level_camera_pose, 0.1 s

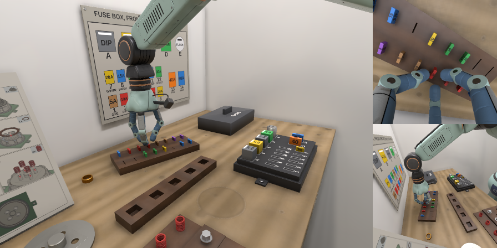R -130 231 571, 0 100 0, -84 0 -54, 20, tips 0 -18 146, 16 9 146, -16 9 146. Base. Camera 282, -1 31 95, 100 4 0
R467558393500600500416500446020t500500500i500500500m500500500 B500500500

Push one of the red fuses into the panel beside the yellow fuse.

R467560393500600500416500446021m501499500
